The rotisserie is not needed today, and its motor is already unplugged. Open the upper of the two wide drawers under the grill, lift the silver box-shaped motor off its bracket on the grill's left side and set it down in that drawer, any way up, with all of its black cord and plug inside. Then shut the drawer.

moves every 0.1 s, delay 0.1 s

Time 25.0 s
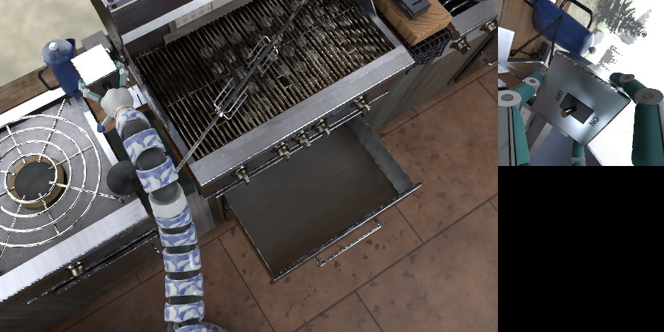C570 R399779418447523581486403519110t500431647i554524648m445523648e451813319

R480429484509493508500
R483427484509494508500
R486427485510496508500
R489426487510497509500
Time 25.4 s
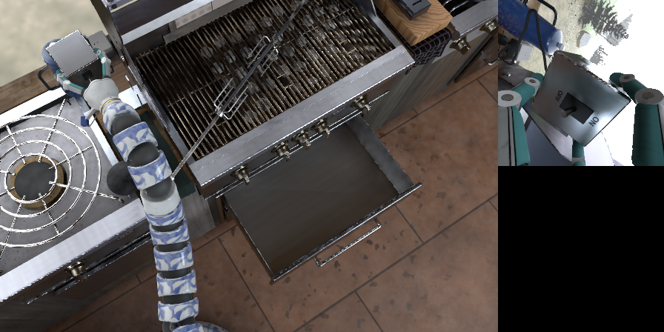C570 R391755413439512578492401510110t500431647i554524648m445523648e446797318

R492426489511498509500
R495428491511499509500
R498425492512500510500e492468496
R498424491513500510500
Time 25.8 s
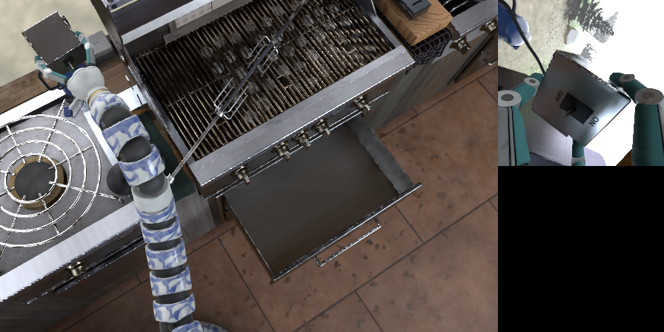C570 R389732410437499578501400500110t500431647i554524648m445523648e443785317

R499426491513500510500
R500427490512500510500e493463493
R503435485510501509500e495475493
R507445478509501507500e501486496
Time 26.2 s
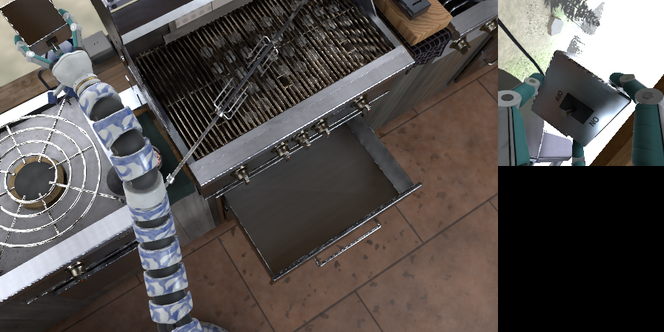C570 R388709408437484576510401488110t500431647i554524648m445523648e440773315

R516459468507502505500
R522473461504503503500
R526483453503503502500
R529490449502504502500
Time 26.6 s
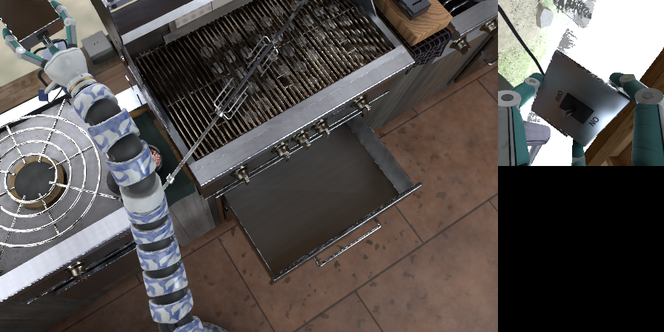C570 R392698400440478577514403482110t500431647i554524648m445523648e441771314

R531495447501504501500t500539499i452482489m547483490
R532498447500504500500t500537499i452480488m547481489
R531498446500504500500
R532497446500504500500
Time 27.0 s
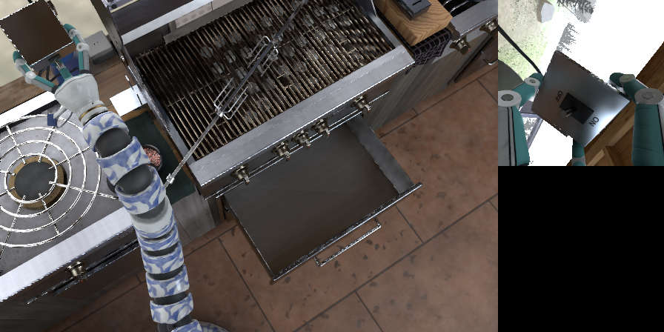C570 R403696382444478580513403482110t500431647i554524647m445523648e447776309

R531497446500503500500
R531498448500503500500
R528498451500503499500
R525497457500503499500e527499486
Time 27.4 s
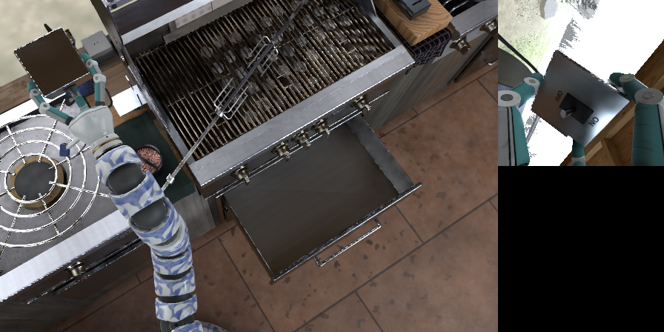C570 R413696365447479582512402483110t500430647i554524648m445523648e456776304

R519498467e523499486
R513498476501502500500e516501490
R507499486
R503499494
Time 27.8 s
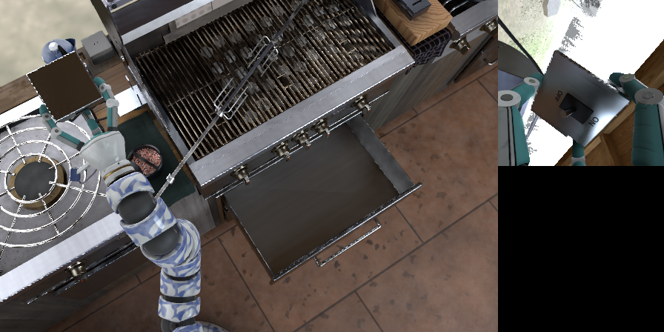C570 R419696354449480584510402483110t500430647i554524647m445523648e461775301

hold
hold
R500497499501500501500
hold
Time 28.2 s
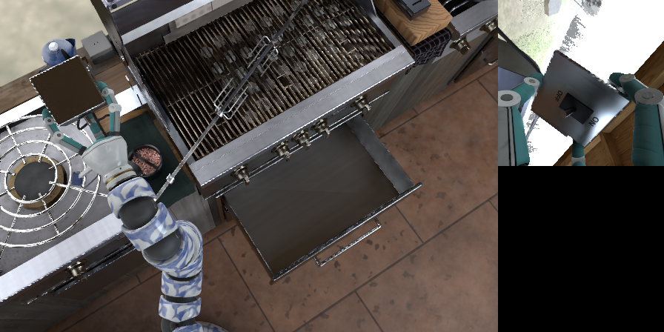C570 R420696353449480584510402483110t500430647i554524647m445523648e461775300

hold
hold
hold
hold
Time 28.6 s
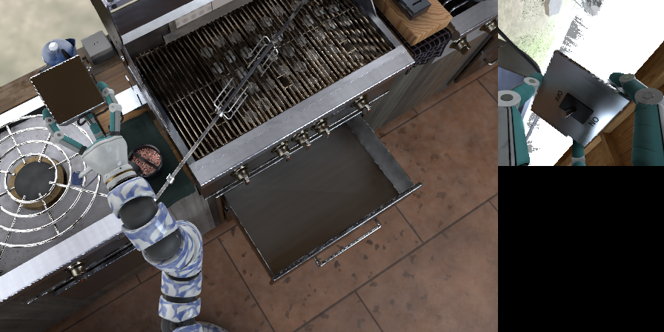C570 R420696353449481584510402484110t500430647i554524647m445523648e461775300

hold
hold
hold
hold
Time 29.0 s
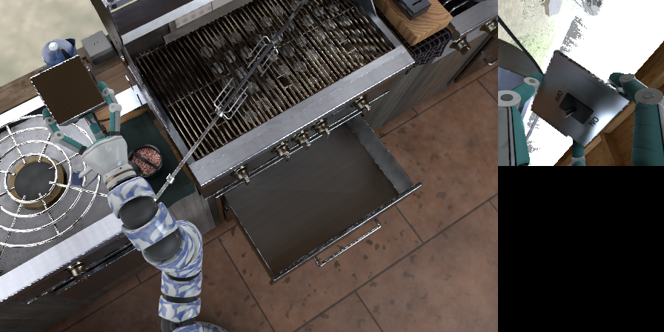C570 R420696353449481584510402484110t500430647i554524647m445523648e461775300

hold
hold
hold
hold
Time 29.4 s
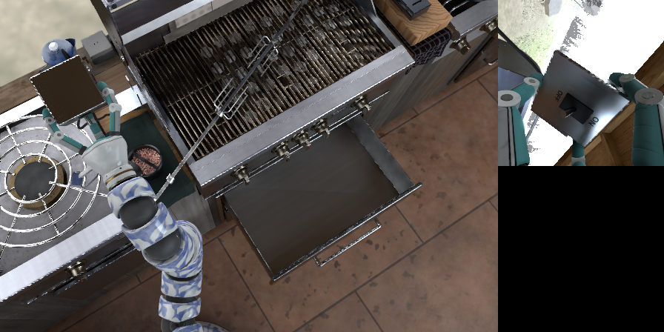C570 R420696353449481584510402484110t500430647i554524647m445523648e461775300

hold
hold
R499496498
hold
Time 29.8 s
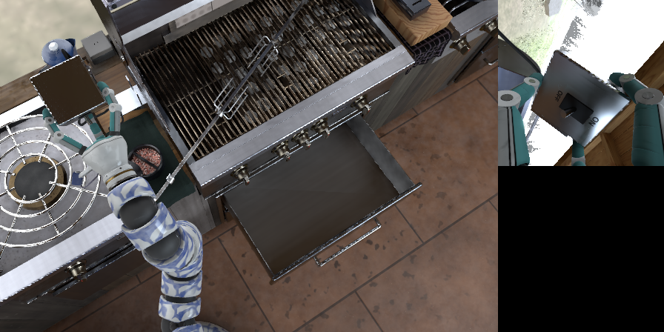C570 R420696353449481584510402484110t500430647i554524647m445523648e461775300

hold
hold
hold
hold
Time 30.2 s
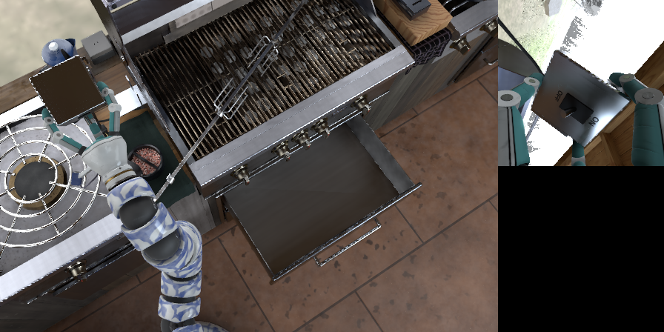C570 R420696353449481584510402484110t500430647i554524647m445523648e461775300

hold
hold
hold
hold
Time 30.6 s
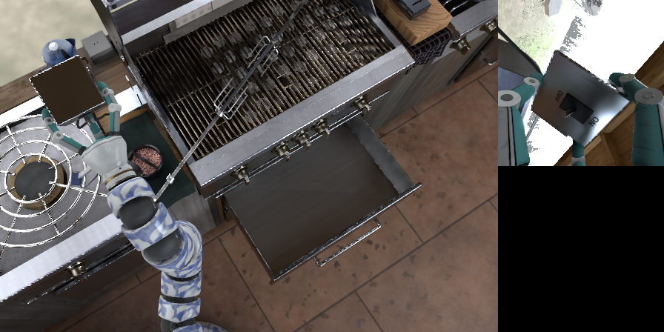C570 R420696353449481584510402484110t500430647i554524647m445523648e461775300

hold
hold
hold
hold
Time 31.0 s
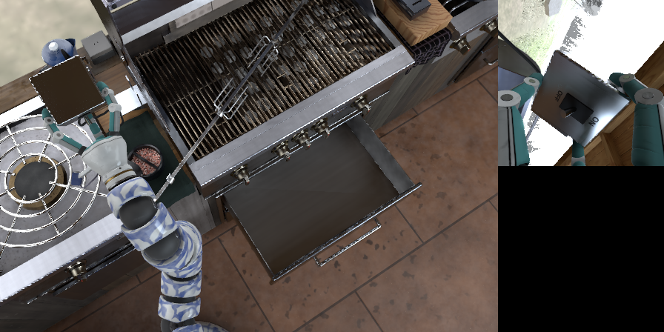C570 R420696353449481584510402484110t500430647i554524647m445523648e461775300

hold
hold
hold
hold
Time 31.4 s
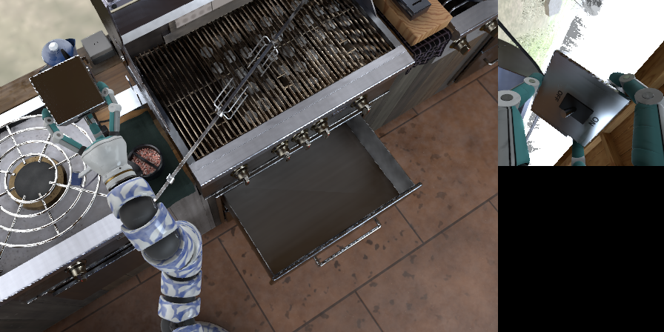C570 R420696353449481584510402484110t500430647i554524647m445523648e461775300

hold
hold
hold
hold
